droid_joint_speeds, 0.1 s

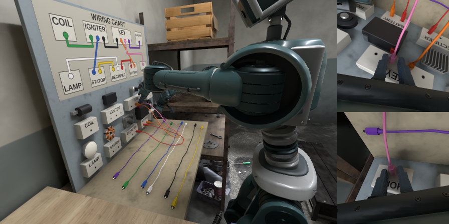R joints 81 33 -107 62 -127 46 -146, 696 -298 70, 61 -19 -77, -20 90 -39, 22. L joints 92 -11 -94 48 64 -63 82, 653 -114 225, 61 -11 -79, -19 94 -28, 22. Torso joints 465. Base. Camera 33 624 471, 49 -81 -32, -87 -49 -6

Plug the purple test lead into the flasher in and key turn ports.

[0.07, 0.11, -0.01, 0.24, -0.06, 0.10, 0.09, 0.80, 0.10, 0.13, 0.04, 0.31, -0.01, -0.14, 0.13, 0.75, 0.000, 0.000, 0.000, 0.00]
